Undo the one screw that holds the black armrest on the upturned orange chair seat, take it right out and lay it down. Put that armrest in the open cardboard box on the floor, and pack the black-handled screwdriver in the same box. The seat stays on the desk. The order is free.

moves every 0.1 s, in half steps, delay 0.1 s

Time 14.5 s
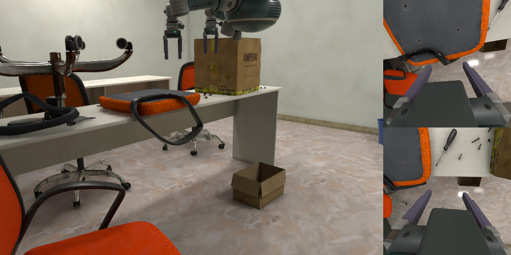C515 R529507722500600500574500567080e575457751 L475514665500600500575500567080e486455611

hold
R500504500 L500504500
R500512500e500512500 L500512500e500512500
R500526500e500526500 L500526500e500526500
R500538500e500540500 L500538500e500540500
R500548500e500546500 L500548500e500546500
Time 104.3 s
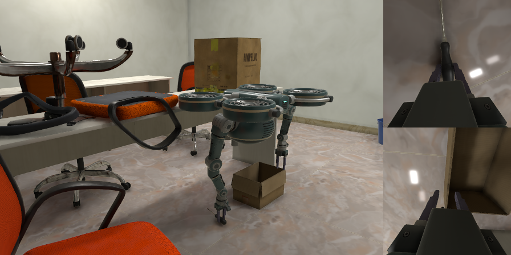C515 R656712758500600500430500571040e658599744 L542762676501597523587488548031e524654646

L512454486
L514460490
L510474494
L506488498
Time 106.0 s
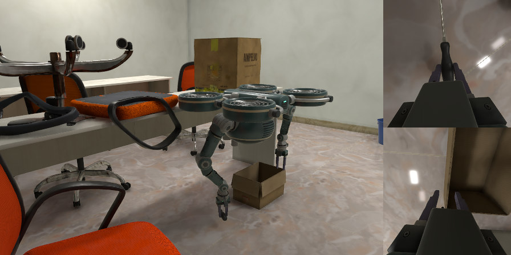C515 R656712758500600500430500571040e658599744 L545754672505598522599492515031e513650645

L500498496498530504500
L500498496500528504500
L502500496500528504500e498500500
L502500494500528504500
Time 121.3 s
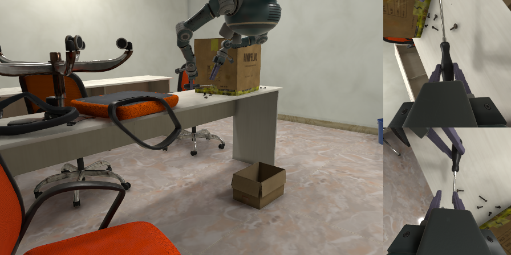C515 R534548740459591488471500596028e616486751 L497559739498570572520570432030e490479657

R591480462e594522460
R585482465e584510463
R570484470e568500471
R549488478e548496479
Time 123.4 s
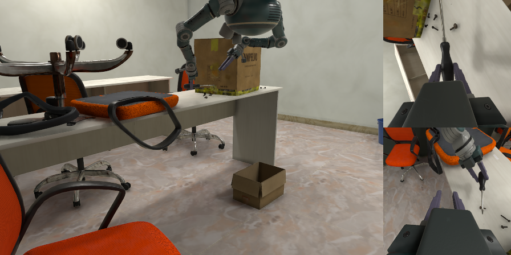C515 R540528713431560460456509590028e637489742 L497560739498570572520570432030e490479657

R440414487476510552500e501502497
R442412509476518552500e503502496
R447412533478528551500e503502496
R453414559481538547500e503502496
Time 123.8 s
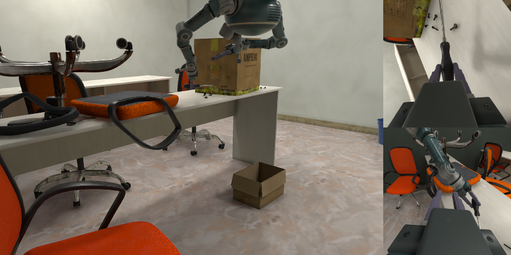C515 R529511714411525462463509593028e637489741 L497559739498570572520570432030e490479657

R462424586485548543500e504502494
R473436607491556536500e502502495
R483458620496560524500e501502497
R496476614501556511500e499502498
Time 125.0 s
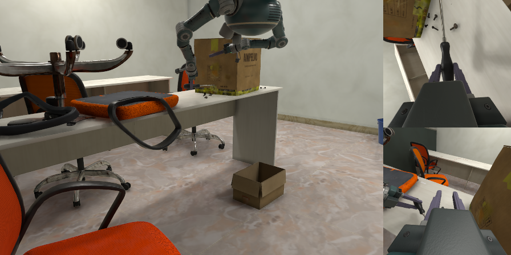C515 R532516760416537539539492592028e637489741 L497559739498570572520570432030e490479657

R543582479498488445500e499498503
R544576467494482447500e497498504
R547570455491476451500e497498504
R545560447489470454500e498498505
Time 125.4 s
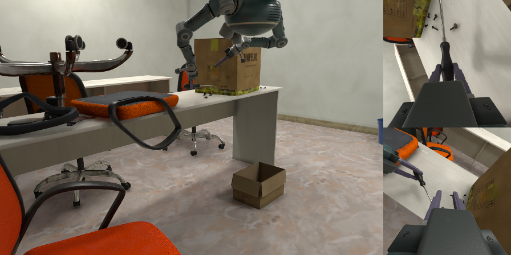C515 R541532754431566529524483596028e637489742 L497560739498570572520570432030e490479657

R544550440489468459500e497498504
R543540438489466463500e497498504
R541532439487464469500e499498503
R539522443488466475500e499498503
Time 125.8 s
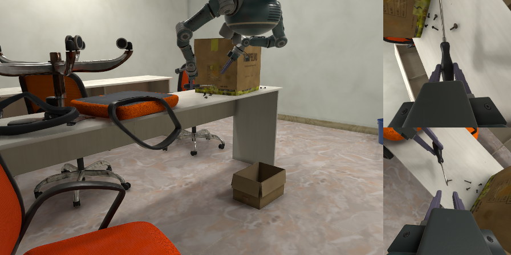C515 R549540742446584509498488599028e637488742 L497560739498570572520570432030e490479657

R532514448488468479500e499498503
R529510455489472483500e498500501
R524508463489476487500e498500501
R519504471494482492500
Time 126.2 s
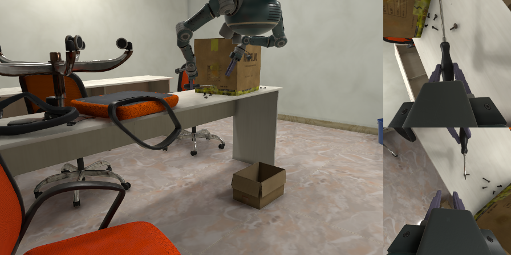C515 R555543733456590492477497597028e637488743 L497560739498570572520570432030e490479657

R513502480495488494500
R505500488
hold
hold
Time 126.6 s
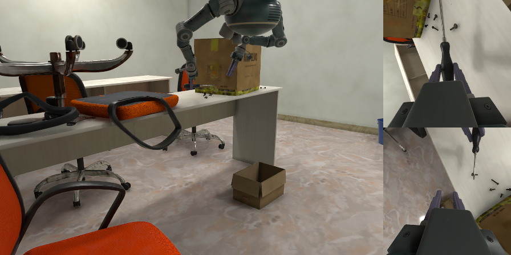C515 R557543730459591488472500596028e637488743 L497560739498570572520570432030e490479657

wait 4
R498500501500498500500
hold
hold
hold
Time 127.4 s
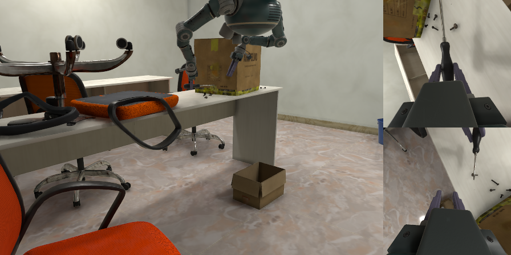C515 R557543730459591488471500596028e637488743 L497560739498570572520570432030e490479657

R484504508500500500497
R464510518
R438516528
R423520534
R410524540
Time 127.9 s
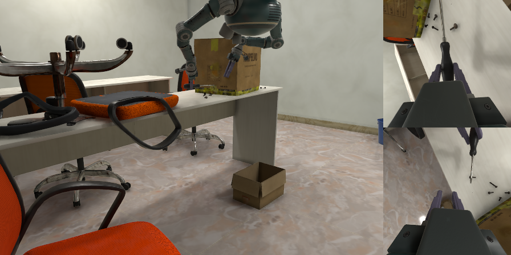C515 R549545734460591487471500596025e626492744 L497560739498570572520570432030e490479657

R409526541
R413524541
R422520536
R438516528
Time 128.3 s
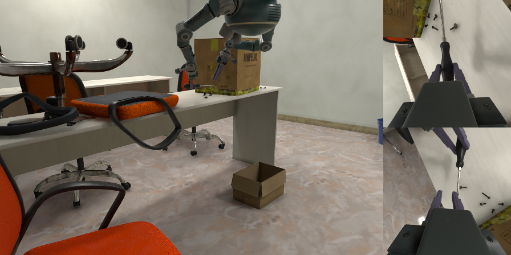C515 R531550742460591487471501596025e609494744 L497560739498570572520571432030e490479657

R458512519
R478506511
R494502505500502500500
hold
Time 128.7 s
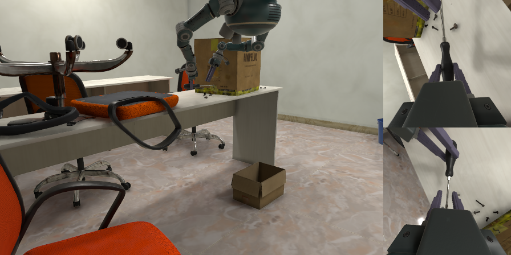C515 R524552745460591487471500596025e602493743 L497560739498570572520570432030e490479657

hold
hold
R495514498
R488528499500498500500
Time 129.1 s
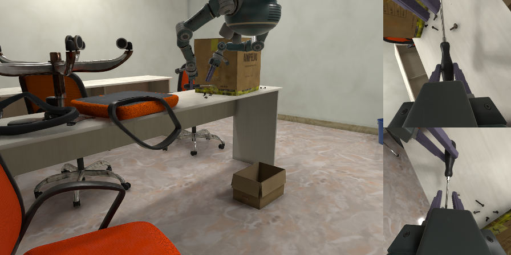C515 R524553745460591488471500596025e602494743 L497559739498570572520570432030e490479657

R485538496
R483538497500498500500
R487534495
R489528496503498501500
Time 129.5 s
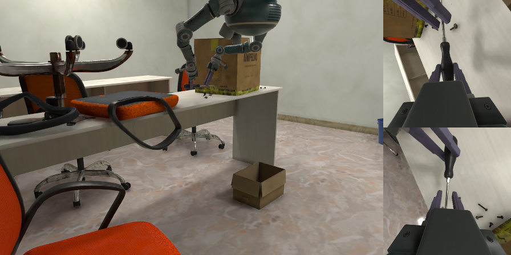C515 R520560745460591487470501595025e597494740 L497560739498570572520570432030e490479657

R495516498
hold
hold
R501500502500500500475
hold
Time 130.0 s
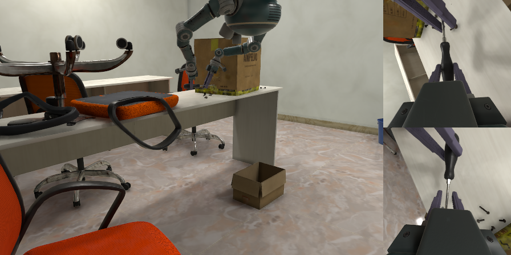C515 R520563744460591487469500595025e596495739 L497560739498570572520570432030e490479657

hold
hold
hold
hold
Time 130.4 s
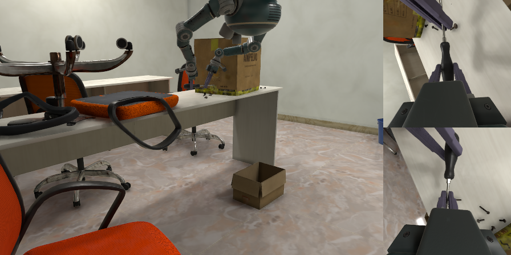C515 R520563744460591487469500595005e596495739 L497559739498570572520570432030e490479657

hold
hold
L500500500500502500520
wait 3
R498498501498500501500
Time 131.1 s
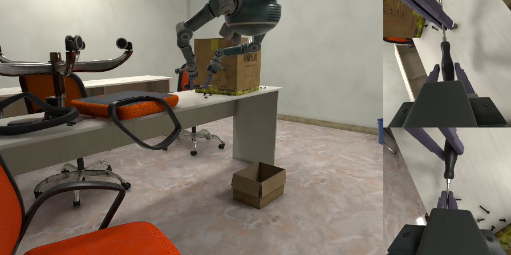C515 R520563744460591488469500595005e596495739 L497560739498570572520570432047e490479657

hold
hold
hold
L499490494
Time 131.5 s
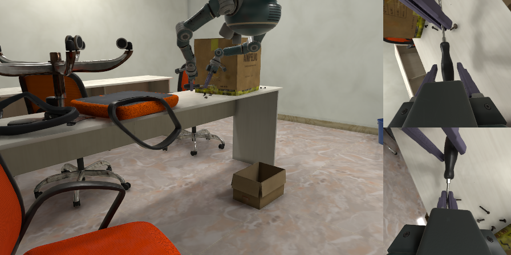C515 R520563745460591487469500595005e596494739 L497560739498570572520570432050e490479657

L499472480
L498454461498496501510
R499500498 L498442441496490497500
L494446434493480495500
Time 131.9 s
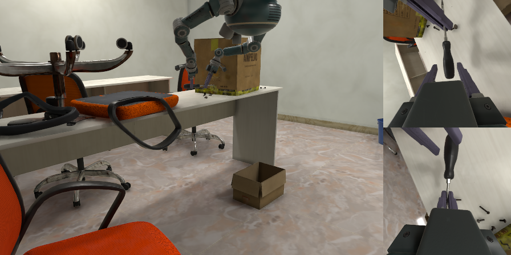C515 R520563745460591487469500595005e596494739 L497552732496570571522570432050e484472651

L490466438490472489500e479460466
L487484446488466488500
L486492449488462488500
L485492447486462489500
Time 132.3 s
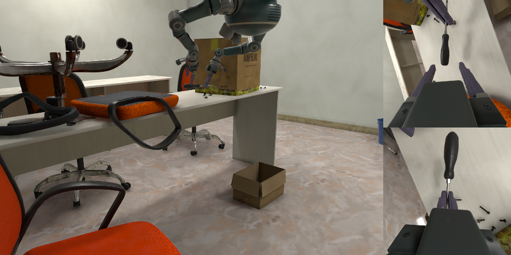C515 R520563744460591487469500595005e596494739 L495546720487576564541563434060e481465645

L485492447486462489500
R502494504 L484492450486464489500
R506484508 L486492449488464488500
R511474513 L488492448488462488500
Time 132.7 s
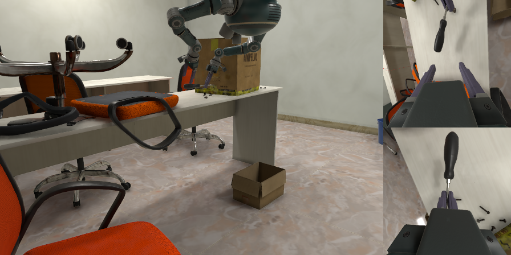C515 R520562745460591487469500595005e597494740 L492545710478583552562553442060e480463640

R512470512 L488492448486462489500
R512472512 L488492448485464487500
R512476510 L488490448486464489500
R508482507 L488490448488462488500e497484486
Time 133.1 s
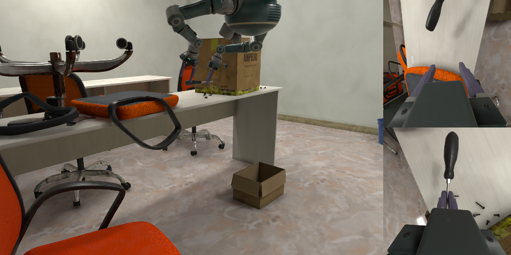C515 R523556747460591487469500595005e600493743 L489543699474589537579542455060e480461637

L490492447486462489500e496482488
L488492448486464489500
L490492447486464489500
R500500500 L488492448488462488500
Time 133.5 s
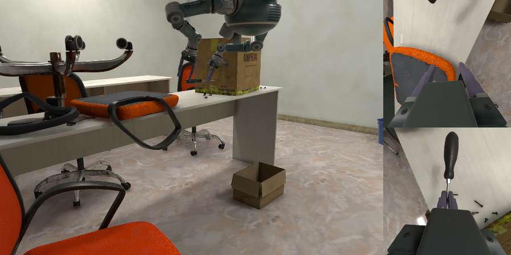C515 R523555748460591487469500595005e601493743 L487541689473594522591532474060e479458633

L488494448492460488500
L485496452496460491500
L482500455500462491500
L479504457503462492500
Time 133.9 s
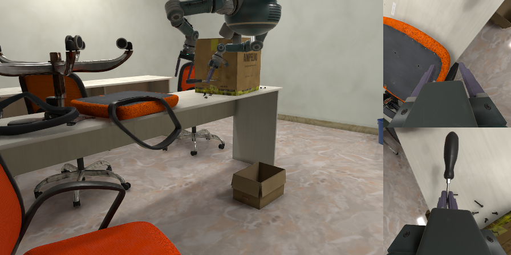C515 R523555748460591487469500595005e601493743 L484540679476596511597525499060e480456627

L476506456504460494500
L479506457505460493500
L480504459505460493500
L478504460505460493500
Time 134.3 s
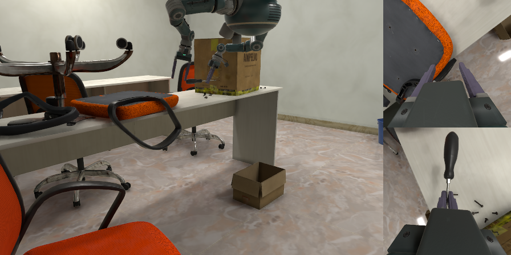C515 R523555748460591487469500595005e601493743 L480541670478597509595519526060e482455618

L477506458505460493500
L477506458506460495500
L480506459506460495500
L478506460505460493500
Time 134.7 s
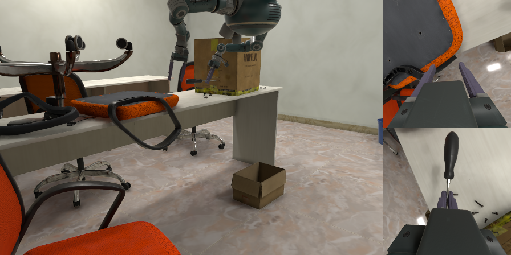C515 R523555748460591487469500595005e601493743 L476542662480598507584514552060e485454611

L478506460505460493500
L478504460505460493500
L480504459506462495500
L478506460506462495500
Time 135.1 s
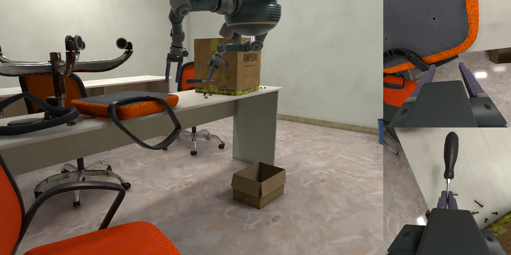C515 R523555748460591487469500595005e601493743 L471543654483598506567507574060e489453605

L478506460505460493500
L476506461504460494500
L471508459504460496500
L464514460504460498500
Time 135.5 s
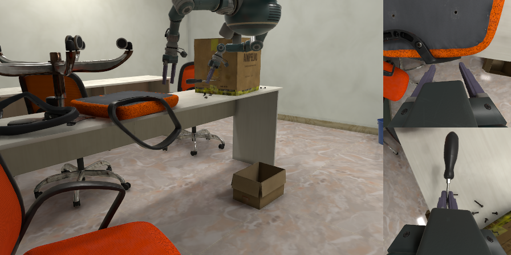C515 R523555748460591487469500595005e601493743 L466545646486599505545502589060e491452602

L457518463502460499500
L452520466501460502500
L451522468501462502500
L457520472501468502500
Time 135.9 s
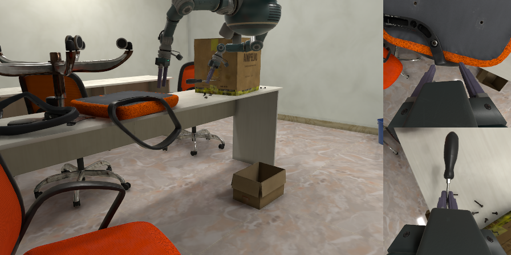C515 R523555748460591487469500595005e601493743 L457549639485599502519501598060e490453603

L466514481501478502500
L479508488501486502500
hold
hold
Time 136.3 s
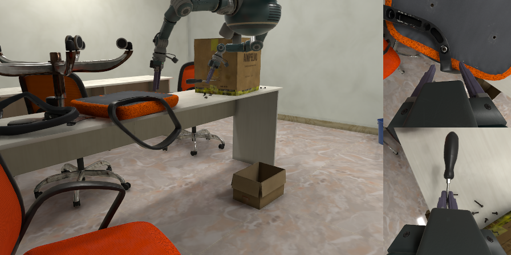C515 R523555748460591487469500595005e601493743 L452551636484599501507500600060e489453605

hold
L497512499
L495526498
L495536498
L495538498
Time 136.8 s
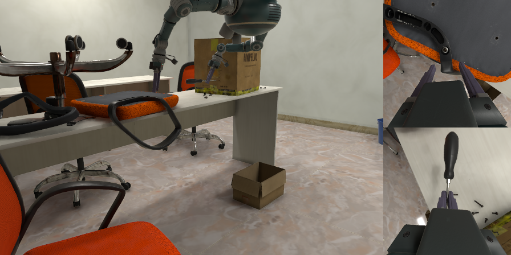C515 R523555748460591487469500595005e601493743 L452554636484599501507500600060e487455607

L495534498e485512528
L496526500e487510524
L494512501
hold
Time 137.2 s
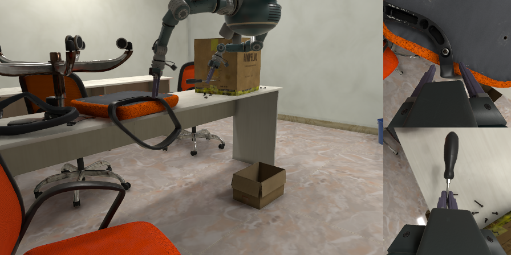C515 R523555748460591487469500595005e601493743 L451560635484599501507500600060e485457612

hold
L500500500498500501460
L500500500498500501460
L501500502500500500460
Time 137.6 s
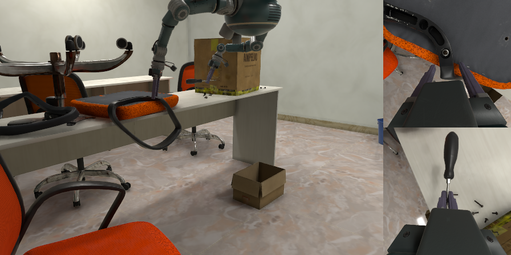C515 R523555748460591487469500595005e601493743 L451561635484599500507501600060e485457612

hold
L500500500
L499500498500500500460
L499500498500500500460
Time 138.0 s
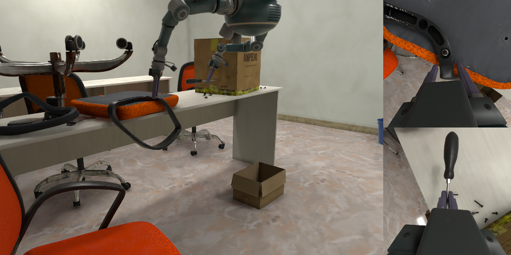C515 R523555748460591487469500595005e601493743 L451561635484599501507501600039e485457612

L499500503500500500490
L499500503500500500490
L499500503500500500490
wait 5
L504500504500502500500
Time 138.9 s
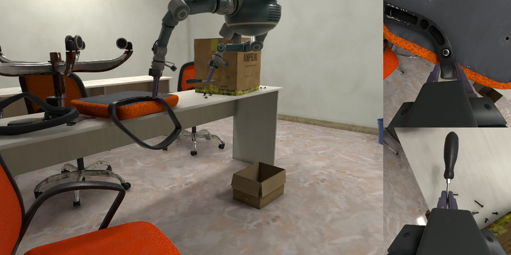C515 R523555748460591487469500595005e601493743 L451561635484599500507501600037e485457612

L511500508
L517500512500504500500
L526500516
L531500518501508497500
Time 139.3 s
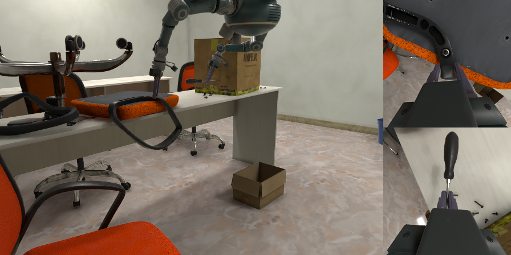C515 R523555748460591487469500595005e601493743 L453561636483599500508501600037e486457611

L529500519
L529500519501508497500
L532500520501508497500
L531500518
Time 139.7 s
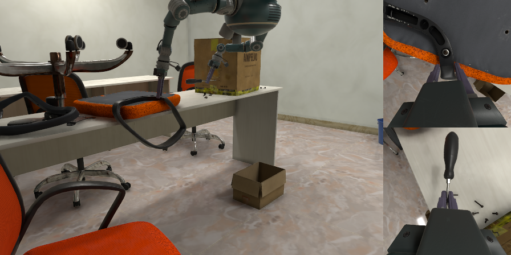C515 R523555748460591487469500595005e601493743 L458561639483599501512501599037e486457610

L529500517501506497500
L531500518501508497500
L530500516501510497500
L527500514501510497500
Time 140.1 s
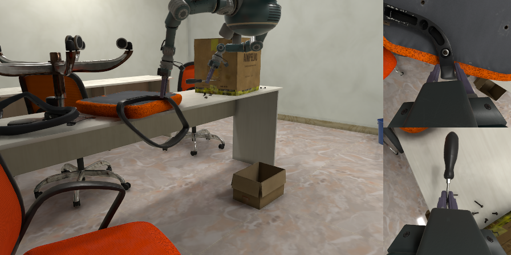C515 R523555748460591487469500595005e601493743 L462561641483599501513501599037e486457610

L523500511
hold
hold
hold
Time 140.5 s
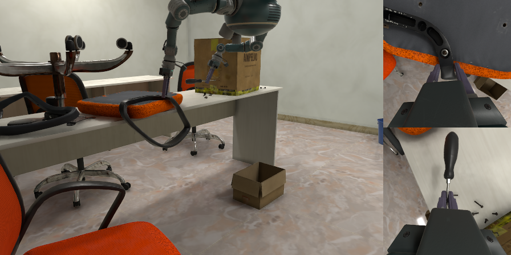C515 R523555748460591487469500595005e601493743 L463561642482598501514501599037e486457610

hold
L521502505
L527502505
L533500504500508496500
L535500503
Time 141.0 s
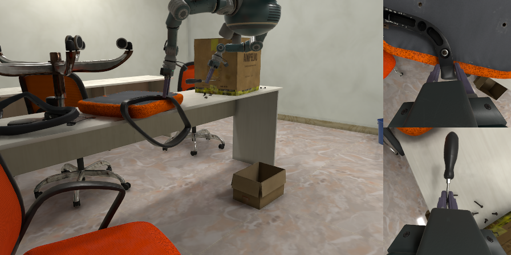C515 R523555748460591487469500595005e601493743 L465561643482598501514501599037e486457610

L537500502
L538502501
L540502500
L542502499
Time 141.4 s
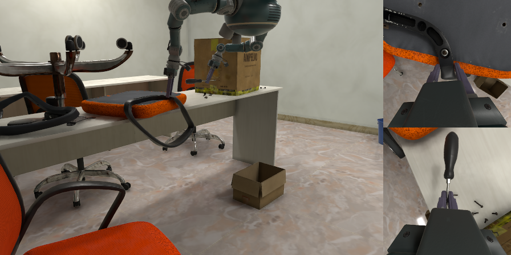C515 R523555748460591487469500595005e601493743 L469561643482598502515501599037e487457609

L545502500500506496500
L544502498
L541502498
L539502498499506494500
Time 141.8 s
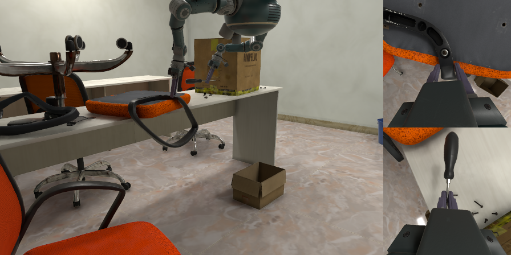C515 R523555748460591487469500595005e601493743 L475561643481598502516501599037e487457608

L535502498
L533502499
hold
hold
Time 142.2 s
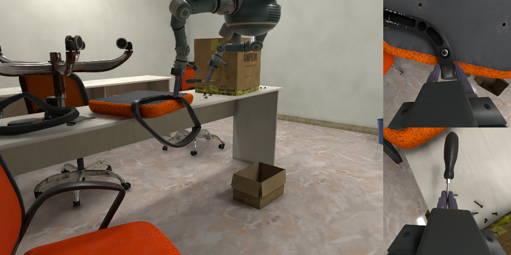C515 R523555748460591487469500595005e601493743 L478561642482598502517501599037e488457608

hold
L518502500500506496500
L520502499500510496500
L522502500500512496500
L527502500500514496500
